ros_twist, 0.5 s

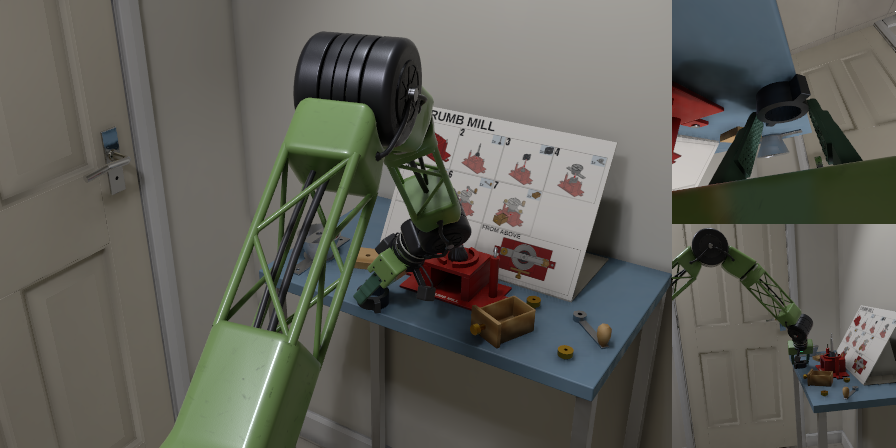R 971 124 22, 18 58 -80, -95 30 0, 59. Base. Camera -266 -352 832, 82 36 -45, 39 -92 -3

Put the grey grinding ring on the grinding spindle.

twist: {linear: {x: 0.003, y: -0.038, z: 0.068}, angular: {x: 0.00, y: 0.00, z: -0.05}}
gripper: {position: 0.050}
cmd_vel: {linear: {x: 0.000, y: 0.000}, angular: {z: 0.000}}
